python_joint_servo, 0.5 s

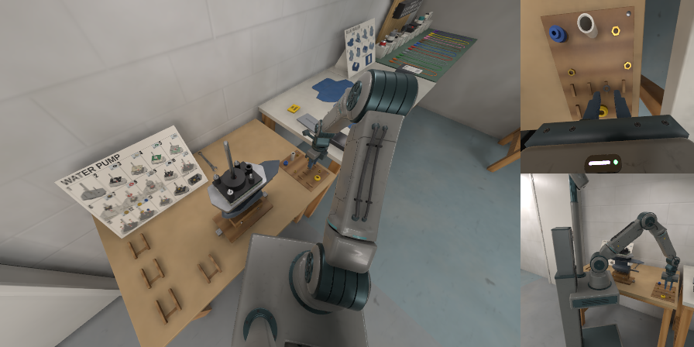R joints 5 43 5 103 -6 34 -48, 575 -16 50, 0 0 -100, 78 -63 0, 24. Torso joints 464. Base. Head 9 55. Camera -5 161 740, 57 9 -82, 15 -99 0
arm.servo_j([0.091, 0.752, 0.081, 1.796, -0.102, 0.597, -0.843])
arm.gripper.move(0.024)
torso.move(0.464)
base.move(0.000, 0.000, 0.000)
head.move(0.153, 0.958)

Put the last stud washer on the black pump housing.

arm.servo_j([0.084, 0.783, 0.077, 1.793, -0.105, 0.568, -0.836])
